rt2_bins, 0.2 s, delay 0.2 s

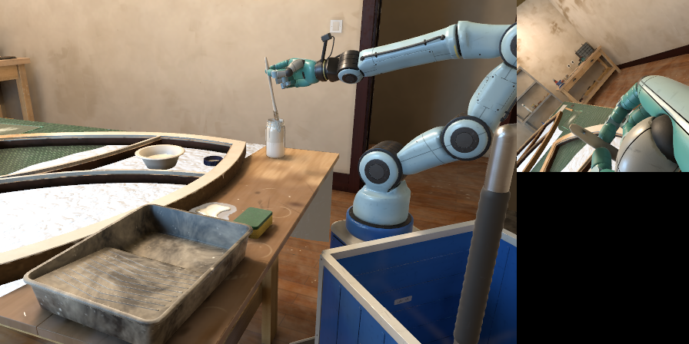R 515 276 1087, 17 97 -20, 99 -17 0, 2, tips 20 40 128, 22 67 129, 8 53 75, -12 51 67, -26 50 60. Camera -740 768 1251, 88 -33 -34, -35 -94 0

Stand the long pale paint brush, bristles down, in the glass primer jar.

0 159 116 133 132 126 114 255 128 128 128 128 128 128 128 128 128 128 128 128 128 128 128
